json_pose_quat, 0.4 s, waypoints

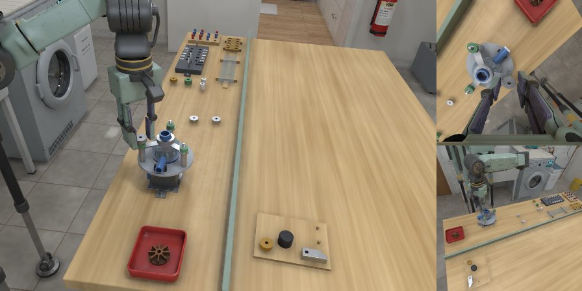R 581 -252 988, 0 0 -100, -88 -47 0, 32. Camera 617 -852 1413, 17 78 -60, 98 -16 6
{"arm": {"position": [0.581, -0.252, 0.988], "rotation": [0.002, 0.858, -0.514, -0.001], "gripper": 0.032}}

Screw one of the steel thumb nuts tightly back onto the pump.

{"arm": {"rotation": [0.002, 0.921, -0.389, -0.001], "gripper": 0.000}}
